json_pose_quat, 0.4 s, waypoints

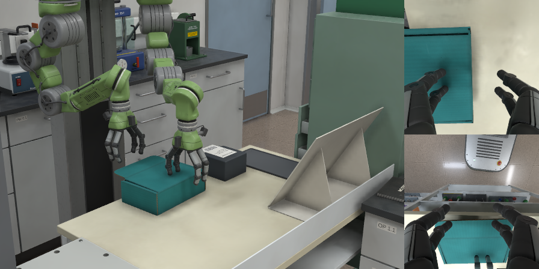R 329 -136 928, 10 1 -100, -13 99 0, 79, tips 18 -47 147, 18 47 147, -18 48 146, -18 -48 147. L 563 -77 910, 0 -2 -100, 100 9 -1, 94, tips 18 55 146, 18 -56 147, -18 -54 147, -18 55 146. Base. Camera 1780 -1162 1607, -69 65 -33, 69 73 0
{"right": {"position": [0.329, -0.136, 0.928], "rotation": [0.050, -0.066, 0.997, 0.004], "gripper": 0.079, "thumb": [0.018, -0.047, 0.147], "index": [0.018, 0.047, 0.147], "middle": [-0.018, 0.048, 0.146], "ring": [-0.018, -0.048, 0.147]}, "left": {"position": [0.563, -0.077, 0.910], "rotation": [0.005, 0.675, 0.737, -0.008], "gripper": 0.094, "thumb": [0.018, 0.055, 0.146], "index": [0.018, -0.056, 0.147], "middle": [-0.018, -0.054, 0.147], "ring": [-0.018, 0.055, 0.146]}, "base": [0.000, 0.000, 0.000]}

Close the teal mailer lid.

{"right": {"position": [0.370, -0.143, 0.917], "rotation": [0.000, -0.068, 0.998, 0.001], "gripper": 0.080, "index": [0.018, 0.049, 0.147]}, "left": {"position": [0.561, -0.076, 0.912], "rotation": [0.011, 0.671, 0.742, 0.002], "gripper": 0.087, "thumb": [0.018, 0.054, 0.146], "index": [0.018, -0.049, 0.148], "middle": [-0.018, -0.055, 0.147]}}
